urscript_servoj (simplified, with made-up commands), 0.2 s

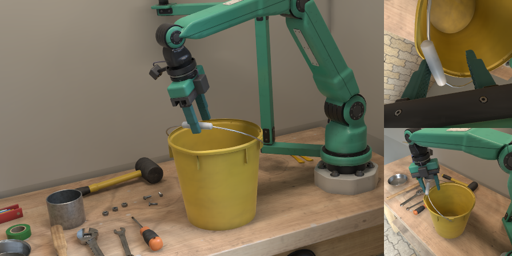R joints 37 23 77 95 54, 353 -267 284, -20 15 -97, -98 0 20, 52. Camera 1652 327 748, -86 -41 -32, -40 91 -9
servoj([0.6467, 0.3942, 1.3368, 1.6638, 0.9369])
rq_move(134)

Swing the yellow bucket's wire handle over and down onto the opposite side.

servoj([0.6287, 0.5288, 1.2227, 1.7724, 0.9738])
